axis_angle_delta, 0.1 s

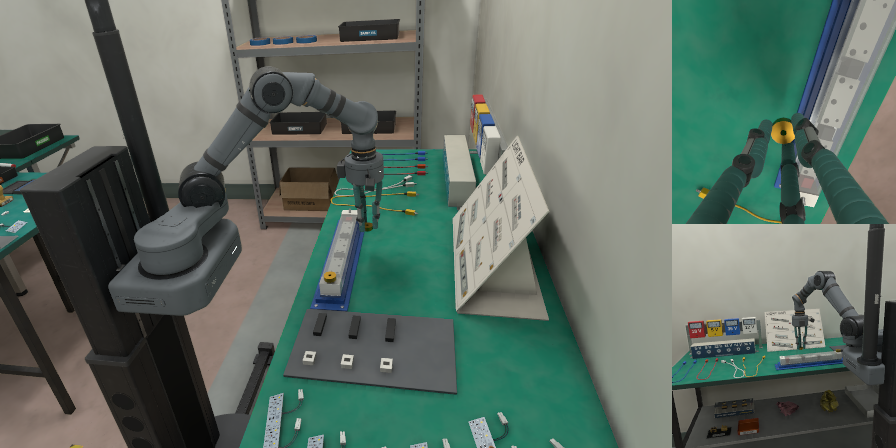R 464 319 98, 1 -1 -100, -54 -84 0, 29. Base. Camera 600 -778 734, -17 85 -50, 98 16 -7

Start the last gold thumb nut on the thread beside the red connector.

position: -2.5 4.7 0.0; rotation: 0.02 0.00 1.00 13.5; gripper: 2.7
